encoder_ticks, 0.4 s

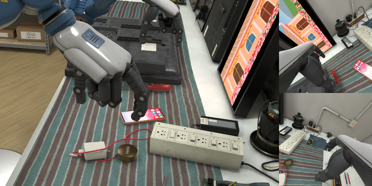R joints 31 75 -18 121 59 -79 55, 660 -474 312, 5 11 -99, 96 -29 2, 114, tips 22 -2 177, 34 131 178, 9 135 178, -14 57 94, -31 55 85. L joints 51 21 -39 105 25 -101 43, 791 97 252, 0 0 -100, -100 0 0, 77, tips 21 2 177, 22 -131 178, 9 -62 106, -14 -57 94, -30 -56 85. Torso joints 402. Camera 732 -1089 699, -1 87 -50, 100 4 6
2399,2904,1838,3430,2720,1146,2670,114,22,-2,177,34,131,178,9,135,178,-14,57,94,-31,55,85,2628,2286,1601,3240,2336,894,2533,77,21,2,177,22,-131,178,9,-62,106,-14,-57,94,-30,-56,85,402

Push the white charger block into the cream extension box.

2300,2808,1793,3567,2458,1023,3127,88,22,13,177,34,120,178,9,123,178,-14,57,94,-30,55,85,2628,2285,1600,3239,2336,894,2532,53,21,-16,177,21,-114,178,8,-61,106,-14,-57,94,-30,-56,85,402
